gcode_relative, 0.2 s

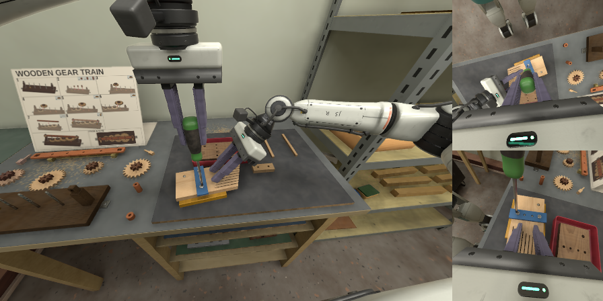R 459 -57 62, 0 65 -76, 100 1 0, 30. L 423 -11 233, 0 -1 -100, 22 98 -1, 31. Base. Camera 151 -19 424, 74 -17 -65, -23 -97 0

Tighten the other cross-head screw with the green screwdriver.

T1 G91 G1 X0.0 Y0.0 Z0.0 A0.0 B0.0 C0.0 S29.9
T2 G91 G1 X0.2 Y0.5 Z-0.1 A0.4 B-0.1 C24.6 S0.0
